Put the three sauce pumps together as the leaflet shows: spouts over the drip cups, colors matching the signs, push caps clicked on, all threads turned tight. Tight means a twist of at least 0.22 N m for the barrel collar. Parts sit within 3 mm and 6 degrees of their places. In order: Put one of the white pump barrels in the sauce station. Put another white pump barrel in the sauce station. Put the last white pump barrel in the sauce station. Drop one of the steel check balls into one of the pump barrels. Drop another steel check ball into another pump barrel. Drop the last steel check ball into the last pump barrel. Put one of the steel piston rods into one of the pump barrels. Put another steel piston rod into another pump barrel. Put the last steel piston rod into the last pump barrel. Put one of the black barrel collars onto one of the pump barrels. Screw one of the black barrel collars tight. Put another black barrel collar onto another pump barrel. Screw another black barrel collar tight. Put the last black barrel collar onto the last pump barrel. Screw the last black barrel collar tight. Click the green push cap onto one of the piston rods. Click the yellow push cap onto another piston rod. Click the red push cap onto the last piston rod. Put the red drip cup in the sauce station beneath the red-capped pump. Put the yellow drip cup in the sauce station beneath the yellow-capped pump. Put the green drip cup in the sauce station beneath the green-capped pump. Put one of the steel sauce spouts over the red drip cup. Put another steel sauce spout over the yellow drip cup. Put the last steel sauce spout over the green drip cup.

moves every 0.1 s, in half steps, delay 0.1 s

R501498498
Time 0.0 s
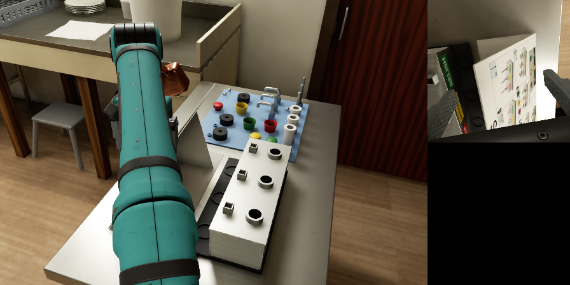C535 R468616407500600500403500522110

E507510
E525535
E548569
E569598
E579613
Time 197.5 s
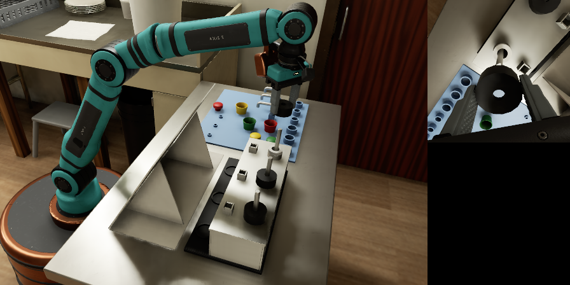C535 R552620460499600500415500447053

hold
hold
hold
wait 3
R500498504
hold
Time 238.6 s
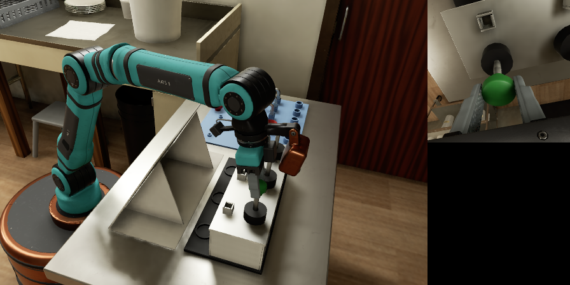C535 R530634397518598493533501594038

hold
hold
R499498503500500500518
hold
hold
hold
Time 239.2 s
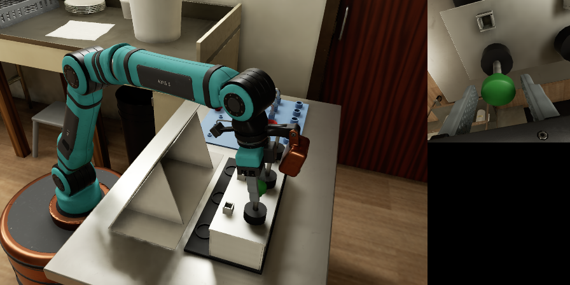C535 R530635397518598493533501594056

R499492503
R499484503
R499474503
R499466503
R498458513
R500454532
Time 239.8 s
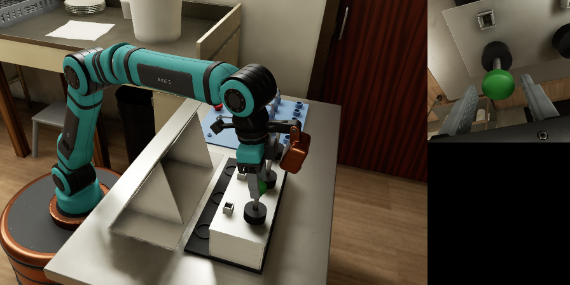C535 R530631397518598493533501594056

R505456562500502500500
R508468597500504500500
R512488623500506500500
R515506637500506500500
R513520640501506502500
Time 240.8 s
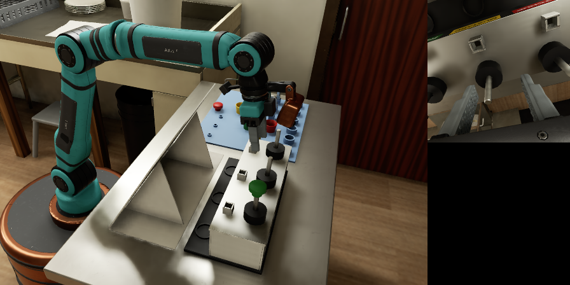C535 R536633445517598492540501592056

R517544634500506500500
R517546632502506499500
R517546633502506499500
R518548633503506501500
R517550632502506499500
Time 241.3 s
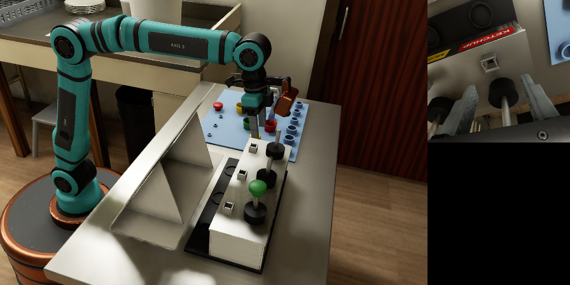C535 R539642471516598491544501590056

R517554630
R515558627500504500500
R514564623500506500500
R515572616
R512582607502504499500
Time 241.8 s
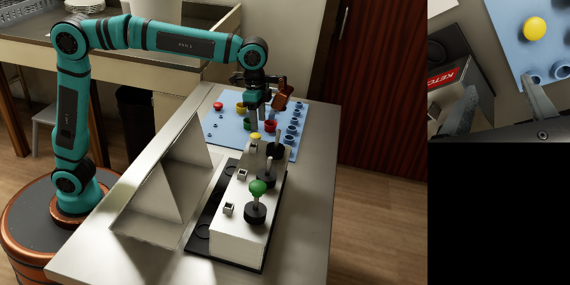C535 R543655498516598490547501588056

R510580586
R507568558502502499500
R502546533
hold
hold
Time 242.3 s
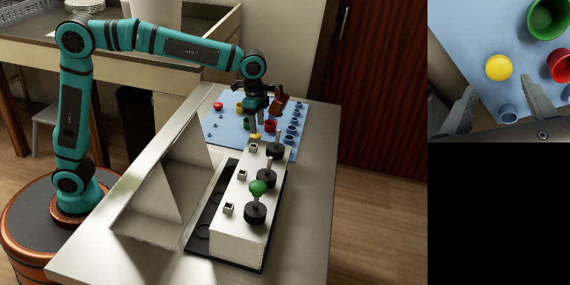C535 R545670512516598491549501587056

hold
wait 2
R499498498
R497498495
hold
hold
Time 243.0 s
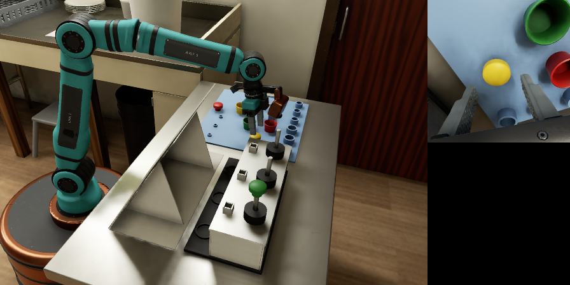C535 R545670512516598491549500587056

hold
hold
R497508499
R497520499
R497534499
R498542501
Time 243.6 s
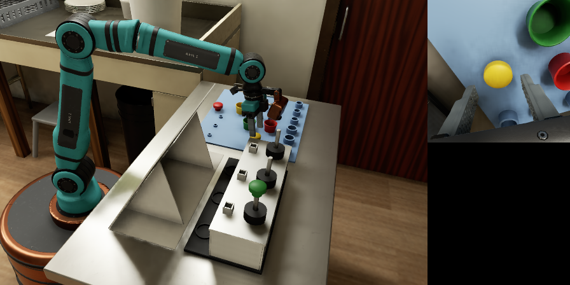C535 R545674512516598491549500587056

R498538501
R497532499
R497518499
hold
hold
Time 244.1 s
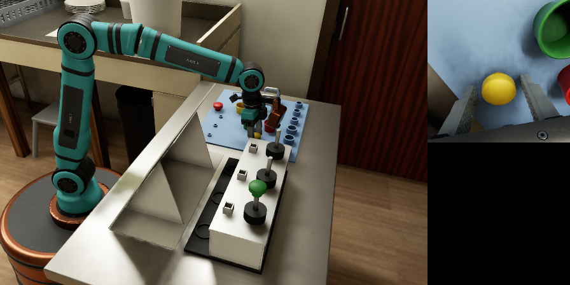C535 R545680512516598491549500587056

R497498499500500500460
R497496499500500500460
R497496499500500500460
R497496499500500500490
R497494499500500500490
R499480498500500500490
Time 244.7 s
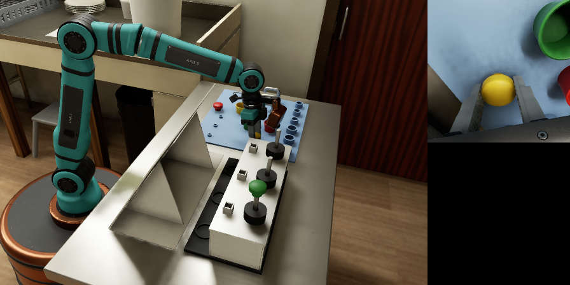C535 R545680512516598491549500587038

R499460494
R495430475
R493406451502498499500
R489396426500496500500
R487396407500494500500
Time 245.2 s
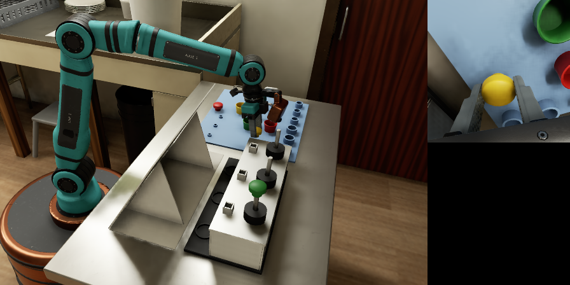C535 R544666506516598492548500588037

R486404396500492500500
R485408390500492500500
R483414385500492500500
R484418383498492501500
R483422379498494501500
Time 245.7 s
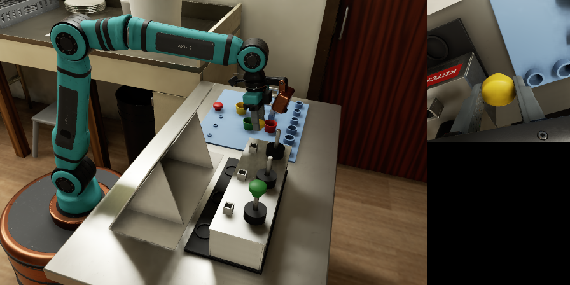C535 R542649485516598493543499590037

R485424379498494501500
R487426376500494500500
R490428375500492500500
R495434373499492498500
R498438373497492499500
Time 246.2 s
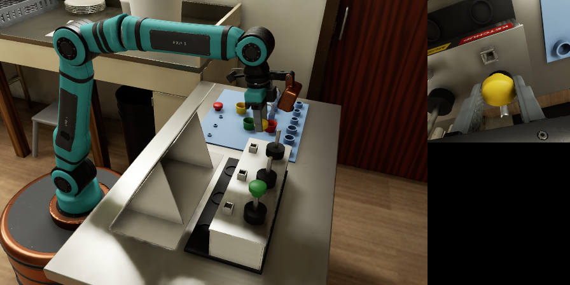C535 R540633459516598494538499592037

R501444370497494499500
R503452372498494501500
R505476385498494501500
R504498407
R500514442
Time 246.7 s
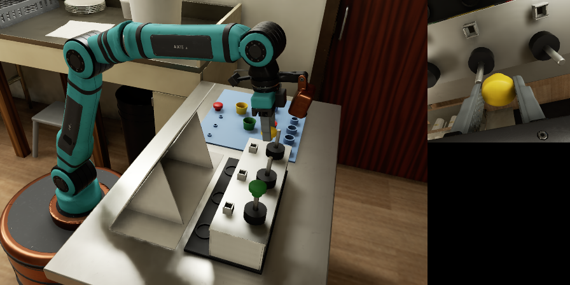C535 R540624432517598494534500594037

R499516475
R498510494
R499504503
hold
hold
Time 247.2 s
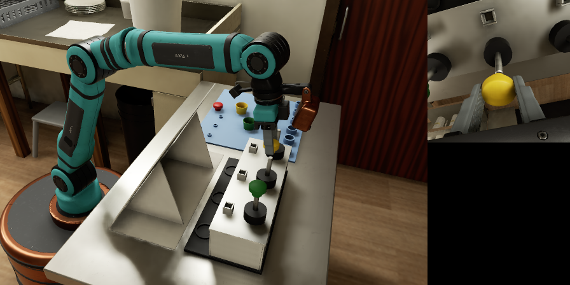C535 R540627427517598494533500594037

hold
hold
hold
R500498506
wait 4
R500506500
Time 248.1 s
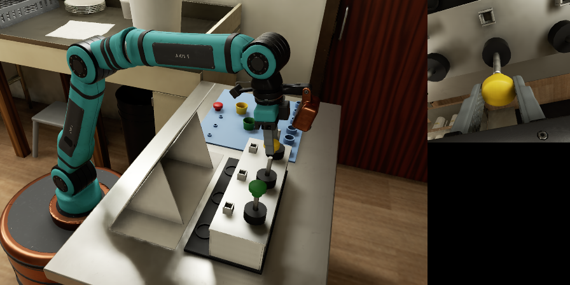C535 R541627427517598494533500594037

R502516499
R502524499
R500524500
R497522503
R495520504
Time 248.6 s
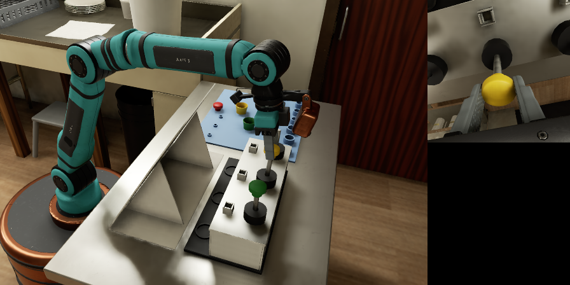C535 R541632427517598494533500594037

R496522506
R496524506
R497524503
R499524503500498500500
R500526500
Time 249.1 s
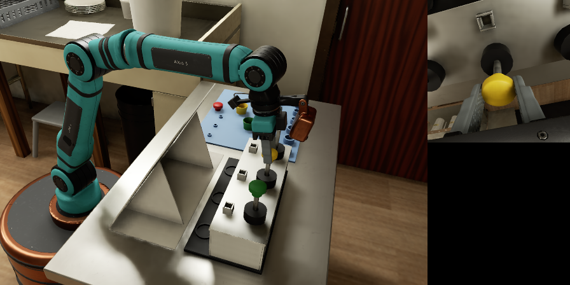C535 R541635427518598493533500594037

hold
hold
R500510500
R500496500
R500474500501500502500
R498450501
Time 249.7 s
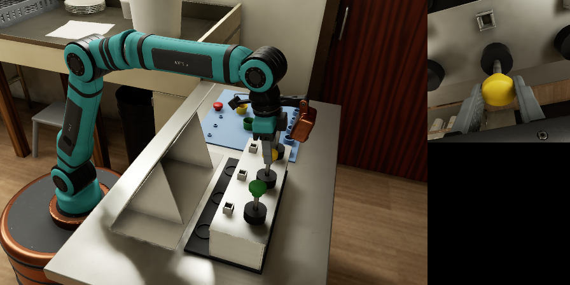C535 R541634427517598494533500595037

R495432504
R495432504
R497448503
R499462503
hold
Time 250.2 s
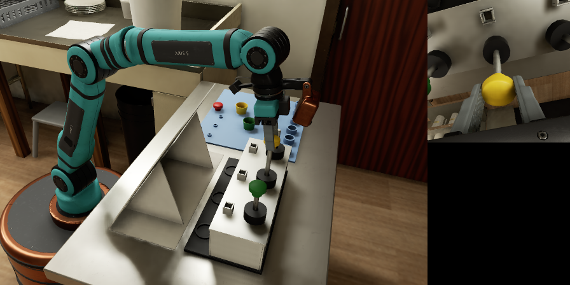C535 R541623427518598494533500595037

R499488503
hold
hold
R497504503
R497520503
R497540503
